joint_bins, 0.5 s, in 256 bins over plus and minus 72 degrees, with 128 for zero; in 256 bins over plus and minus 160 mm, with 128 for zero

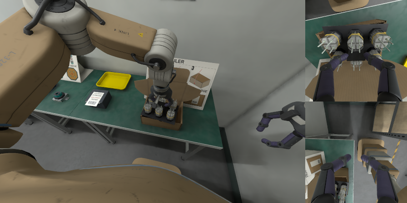R joints 144 50 -130 133 -71 25 -14, 293 -332 247, 0 0 -100, -100 0 0, 24, tips 0 -21 146, 0 20 147. L joints 109 -4 -109 90 -69 7 87, 410 37 171, 20 -2 -98, 12 99 0, 37, tips 0 27 145, 0 -27 146. Torso joints 529. Base. Head 12 52. Camera 93 13 591, 60 13 -79, 21 -98 0

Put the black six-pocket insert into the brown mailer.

128 128 128 128 128 128 128 50 128 128 128 128 128 128 127 122 126 115 128 132 131 46 128 128 128 128 128 128 129 128 128 128 128 128
